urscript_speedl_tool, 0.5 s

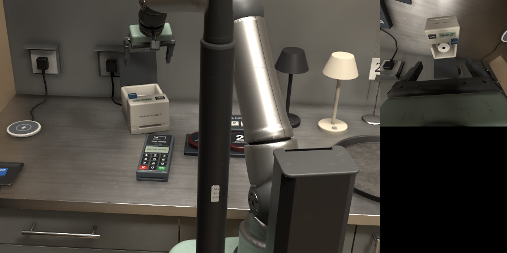R -115 562 1503, -12 89 43, -96 -1 -27, 110. Base. Camera 790, 1 46 89, 100 -1 0

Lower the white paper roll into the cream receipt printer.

speedl(in_tool([0.003, 0.001, -0.006, 0.02, -0.01, -0.01]), a=5)
rq_move(0)
set_base([0.000, 0.000, 0.000])
